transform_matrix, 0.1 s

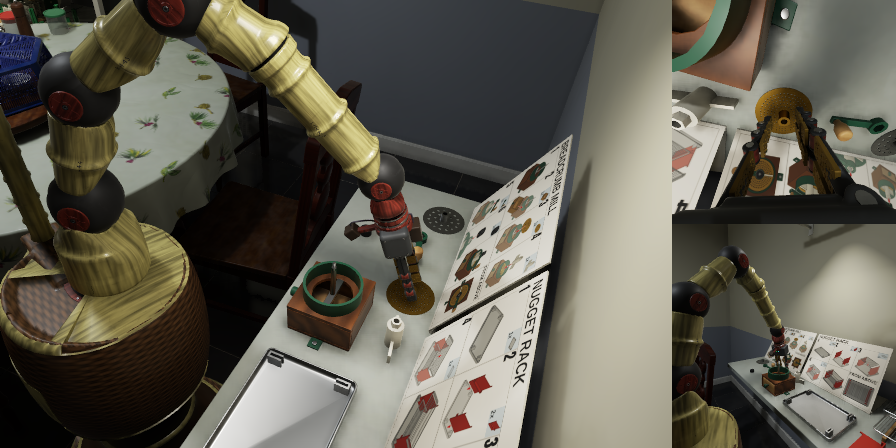R 455 -446 898, 22 -23 -95, 73 68 0, 36. Base. Camera -180 -825 1682, 55 51 -66, 71 -70 5
matrix: -0.648 0.730 0.217 0.455 0.694 0.683 -0.226 -0.446 -0.313 0.005 -0.950 0.898; gripper: 0.036
base: 0.000 0.000 0.000

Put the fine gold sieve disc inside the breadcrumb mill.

matrix: -0.648 0.730 0.218 0.456 0.694 0.683 -0.226 -0.446 -0.314 0.004 -0.949 0.892
